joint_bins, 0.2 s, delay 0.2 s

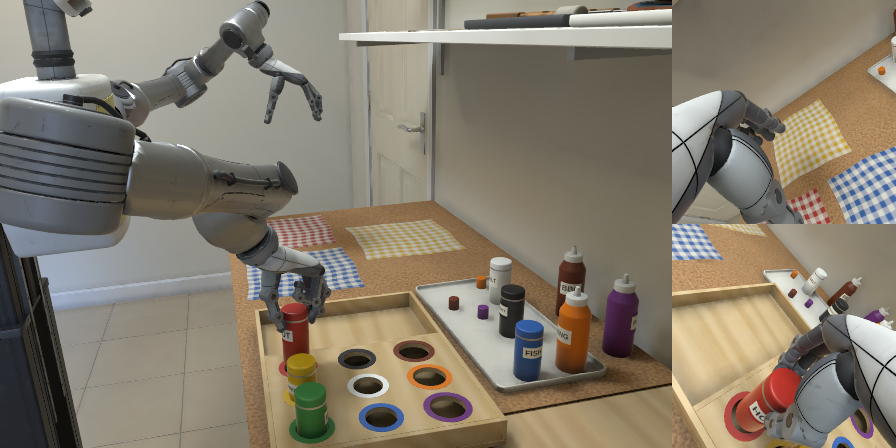R joints 36 97 -52 142 -128 45 -127, 390 -286 133, 0 0 -100, 93 37 0, 36, tips 14 24 134, 26 76 135, 7 76 135, -11 46 60. L joints 55 79 -19 120 -103 95 -131, 513 291 373, 0 0 -100, -100 0 0, 104, tips 9 10 133, 25 -112 135, 7 -113 135, -11 -113 131. Torso joints 732. Base. Camera 256 -1116 568, 23 92 -32, 97 -26 -4

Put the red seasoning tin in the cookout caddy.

123 132 126 126 124 112 122 53 128 128 128 128 128 128 128 128 128 128 128 128 128 128 128 128 128 128 128 255 128 128 128 128 128 128 128 128 128 128 128 128 128 128 128 128
